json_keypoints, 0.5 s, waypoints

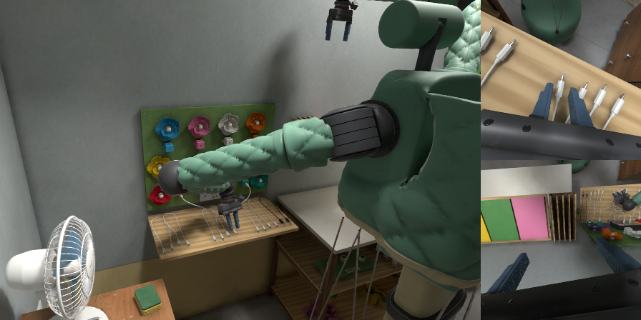R 659 -338 883, 0 0 -100, 0 100 0, 110. L 650 184 31, -44 -2 -90, -5 100 0, 26. Base. Camera -402 910 906, 76 -53 -38, -56 -83 5
{"right": {"points": [659.7, -338.3, 1003.1, 659.4, -403.2, 883.0, 659.5, -273.2, 883.2]}, "left": {"points": [702.5, 186.8, 138.6, 649.0, 207.1, 30.7, 651.4, 161.1, 30.7]}, "base": [0.0, 0.0, 0.000]}

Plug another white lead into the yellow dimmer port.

{"right": {"points": [659.7, -338.7, 1003.1, 659.4, -403.4, 882.9, 659.5, -273.4, 883.2]}, "left": {"points": [702.3, 186.8, 123.5, 648.9, 206.9, 15.5, 651.2, 160.9, 15.6]}}
